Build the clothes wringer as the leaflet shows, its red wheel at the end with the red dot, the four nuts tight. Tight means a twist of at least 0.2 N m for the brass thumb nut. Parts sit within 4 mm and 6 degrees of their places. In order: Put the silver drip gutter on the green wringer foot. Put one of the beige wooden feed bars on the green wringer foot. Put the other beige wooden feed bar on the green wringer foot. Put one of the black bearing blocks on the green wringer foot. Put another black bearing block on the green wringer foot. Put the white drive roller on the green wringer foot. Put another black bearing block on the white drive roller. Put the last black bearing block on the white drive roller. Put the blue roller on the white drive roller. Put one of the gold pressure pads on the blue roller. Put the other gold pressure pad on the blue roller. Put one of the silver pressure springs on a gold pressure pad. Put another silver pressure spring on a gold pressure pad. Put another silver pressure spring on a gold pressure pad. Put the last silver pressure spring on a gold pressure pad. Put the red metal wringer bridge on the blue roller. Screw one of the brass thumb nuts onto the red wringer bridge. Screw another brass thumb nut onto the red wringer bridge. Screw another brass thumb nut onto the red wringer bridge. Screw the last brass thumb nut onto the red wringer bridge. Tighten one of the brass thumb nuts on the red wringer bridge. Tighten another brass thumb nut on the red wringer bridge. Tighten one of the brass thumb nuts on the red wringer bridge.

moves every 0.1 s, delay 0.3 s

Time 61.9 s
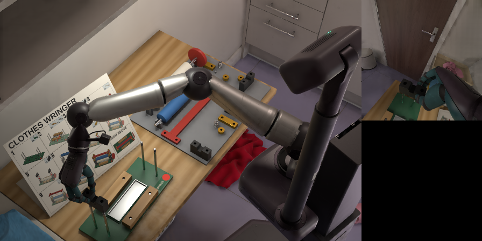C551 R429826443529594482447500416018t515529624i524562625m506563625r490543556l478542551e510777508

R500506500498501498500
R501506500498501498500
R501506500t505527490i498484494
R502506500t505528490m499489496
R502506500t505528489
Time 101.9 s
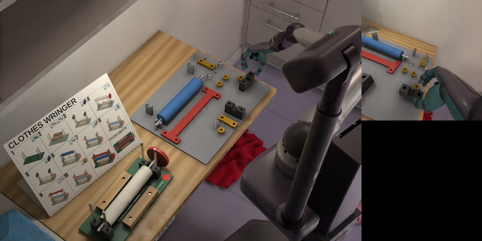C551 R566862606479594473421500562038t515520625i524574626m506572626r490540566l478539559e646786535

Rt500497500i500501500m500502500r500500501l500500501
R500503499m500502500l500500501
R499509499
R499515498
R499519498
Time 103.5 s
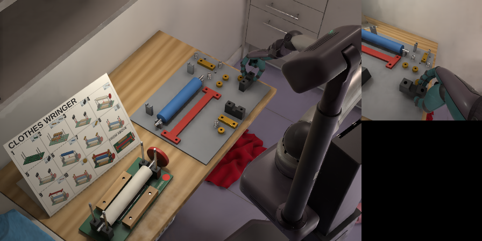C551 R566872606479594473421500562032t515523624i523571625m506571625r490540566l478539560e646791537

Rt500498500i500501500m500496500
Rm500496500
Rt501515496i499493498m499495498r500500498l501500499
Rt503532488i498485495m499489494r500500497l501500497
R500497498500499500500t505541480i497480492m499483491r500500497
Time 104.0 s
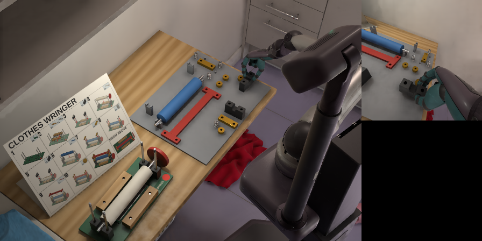C551 R566871606479594473421500562023t515527624i524565625m506564625r490540566l478539560e646791537

R499486497t505538481i497480492m499482491r500500497l501500497
R496472495500497500500t505538481i497478491m499481491r500500497
R487460486501492500500r500500497l500500498e499481497
R476454475500487500500t505537482i498478492r500500497l500500498
R465457463500483500500t504535483i498480492m500483492r500500497l500500498
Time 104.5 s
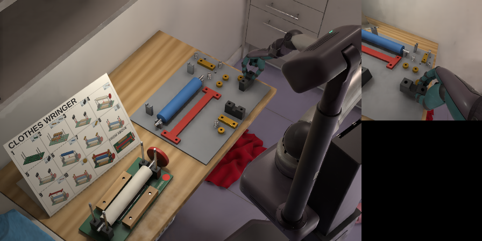C551 R566871606479594473421500561017t515531623i523564625m506564625r490540563l479539557e646791537

R457463455500480500500t504533485i497481493m500484493r500501497l500501498
R453471450500478500500t503531487i497483494m500485494l500501498
R450476448500477500500t503529488m501486494l500501498e485488509
R450479447500477500500t503528489i499484494r499501499e481492513
R449481446500476500500t502527490i498484495m500487495l500501499e478494515
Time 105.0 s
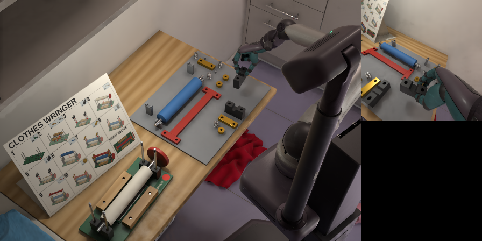C551 R555854594485594470410500544018t515531624i523564625m505564625r490540558l479540553e644782536

R449481446499476500500t502526490i498486495m499488495r500501499e474493517
R449481445499475500500t502525490r500501499e470495519
R449481445499475500500t503524491i498487496m499489495r500502499
R450481445500474500500
R449481445500474501500t504526490i498487495m499488494
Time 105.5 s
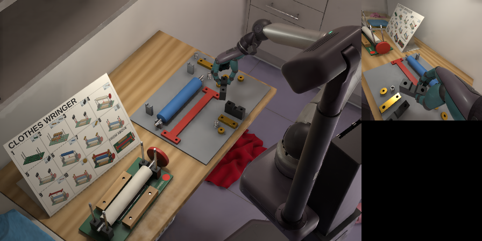C551 R535846573496594466401500513018t514530624i524563625m507564625r490541557l478541551e636777541

R449481445500474501500
R449481446500475501500e448499521
R449481446500475500500t504528489i497485495m499487495e443500520
R450481446500475500500t504530487i497484494m499486494
R450482445499475500500t504531487
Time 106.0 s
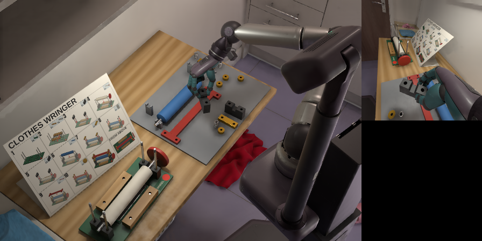C551 R514838552508594467403500477018t515530624i524563625m506564624r490543556l478541551e620775549

R450482445499476500500i498483494
R450481445499476500500
R450481445500477500500e426501500
R450481445500477501500e424503495
R452482447500479501500e425503490
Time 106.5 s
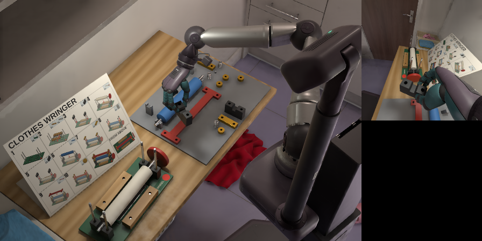C551 R494831530519594471417500445018t515531624i523563625m505564625r490543556l478541551e596774556

R454484449500480501500e428502485
R460487455500483500500e436503483
R466492461500486500500t504530488m500486494e445506483
R475498471500491500500
R483504479500494501500
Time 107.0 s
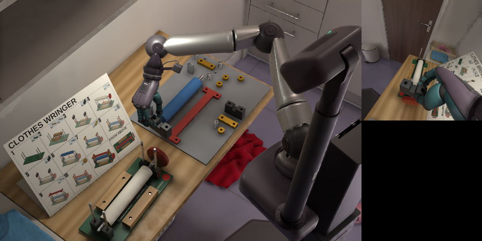C551 R474824510527594478437500422018t515531624i524563625m505564625r490543556l478541551e566774554

R491506488
R497507494t504529488i498484494
R500505498
R501504500500500500500
R501502500
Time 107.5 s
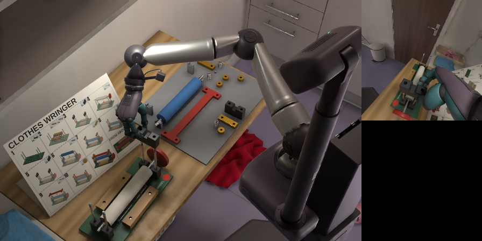C551 R465825500529594482446500416018t515530624i524563625m506564625r490543556l478541551e550776549

Rt504528489m499487495
hold
hold
hold
hold
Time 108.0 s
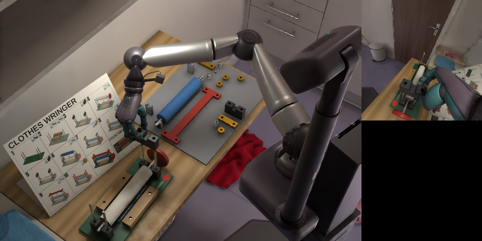C551 R465826500529594482447500416018t515530624i524563625m506564625r490543556l478541551e549777549

Ri497485495
Rt504527490
Rm500488495
hold
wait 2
R502499500t503526490
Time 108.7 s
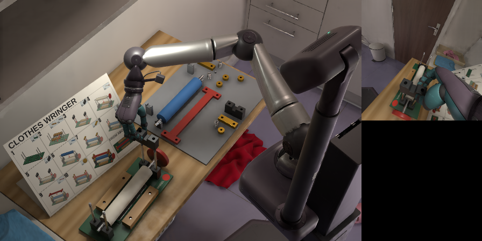C551 R465826500529594482446500416018t515530624i523563625m506564625r490543556l478541551e549777549

R503500501
hold
hold
R502499500
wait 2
R502500500
R502502500499500499500
R501504501
R501505501498501498500
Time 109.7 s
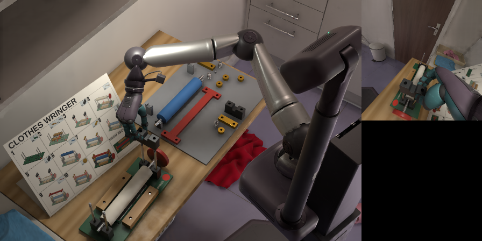C551 R465826500529594482446500416018t515530624i523563625m506564625r490543556l478541551e550777549

R501506501
R501506501499501498500
R501506501499501499500
R501506500
R502506500
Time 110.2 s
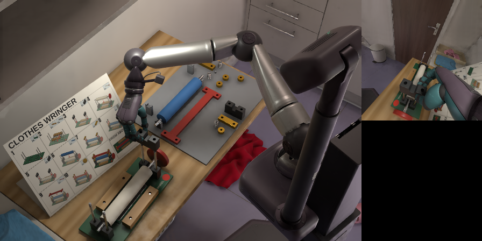C551 R465828500530593480446500416018t515530624i523563625m506564625r490543556l478541551e549779549

R502506500
R502506500
R501506500
R501506500
R501506500
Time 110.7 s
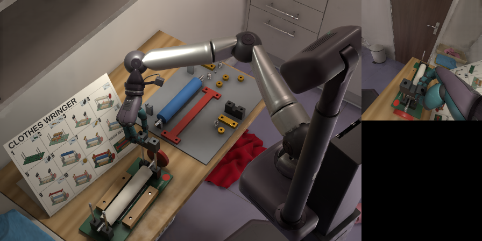C551 R465831500531593479445499416018t515530624i523563625m506564625r490543556l478541551e549780549

R502506500
R502506499
R502505499
hold
R501501500
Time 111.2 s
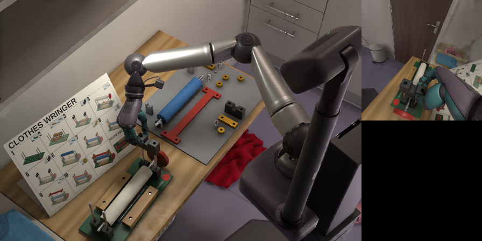C551 R465834500531593479445499416018t515530624i523563625m506564625r490543556l478541551e549781550

hold
hold
hold
R502509500
R501521500
R501536500e497521503
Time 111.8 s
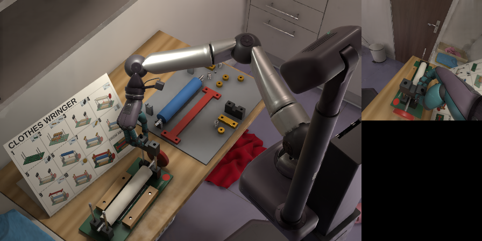C551 R465835500531593479445499416018t515530624i523563625m506564625r490543556l478541551e549782550

R501544500e495526503
R501546500e496527503
R502542500e496524502
R502534500
R502525499
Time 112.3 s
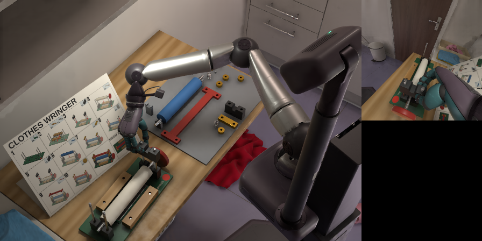C551 R465847500531593479445499416018t515530624i523563625m506564625r490543556l478541551e548787550

R501515500
hold
R501502500
hold
hold
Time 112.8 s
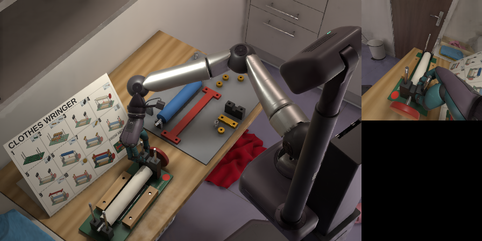C551 R465858500531593479445499416018t515530624i523563625m506564625r490543556l478541551e547794551

Rt502513496i499492498m500494498
Rt501500500i500499500m500499500
Rt500498500i500502500m500502500
Rt500497500i500504500m500504500
Rm500504500
Rt500498500m500502500
Rr500499504l500500502
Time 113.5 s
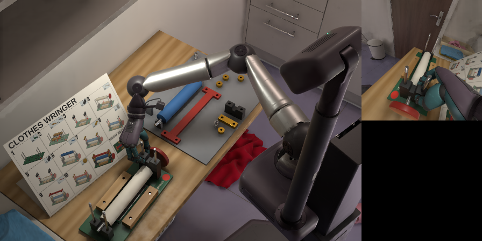C551 R465859500531593479445499416022t515527624i524565626m506565625r490543556l478541551e547794551

Rl500499503
R501492500r500498507
R501479500i500501500r500500504l501498505
R501474500r500501503l500499503
R502479500r500500502l500500503
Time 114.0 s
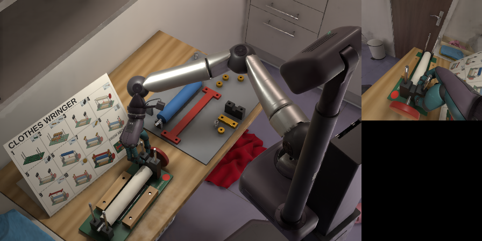C551 R465859500531593479445499416027t515525624i524568626m506568625r490542560l478541553e547795551

Rl500500502
hold
Rr500499501
Rl501500501
R502496500t500494500i500506500m500507500r500499501
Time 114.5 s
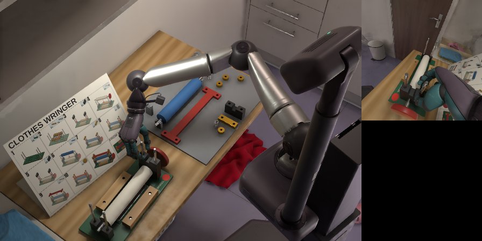C551 R465852500531593479445499416028t515525624i524569626m506568625r490541564l478539558e547791551

R504477501500503500500t500482500i500518500m500519500
R509456503500508500500t500473500i500527500m500527500e519478505
R520442507500514500500t500478500m500521500e538466509
R532441511499519500500
R546453517499523499500
R557470520499525499500
R563489522499525499500
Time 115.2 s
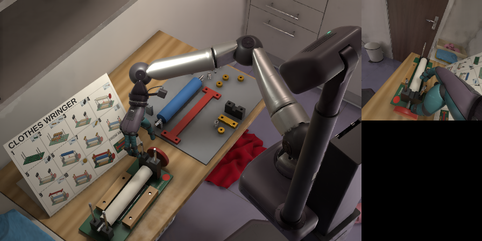C551 R467842501530593477440500420078t515501625i524594626m507594625r490540566l479539559e553785552

R564503522499525499500e590483499
R563512523498525499500
R560516524498526499500
R558518527498526499500
R556519529499525499500
